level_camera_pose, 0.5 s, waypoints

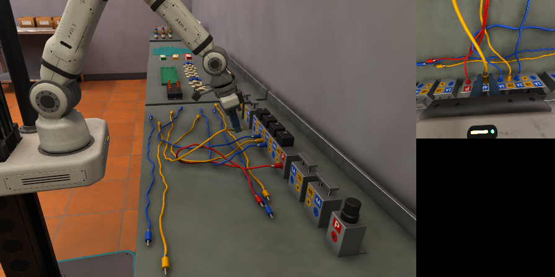R 94 389 884, 32 94 5, -16 0 99, 13. Base. Camera 1377, 0 44 90, 100 -1 0
R523597471532594505484500599013 B500500500

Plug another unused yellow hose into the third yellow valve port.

R538618479533594505484500599000
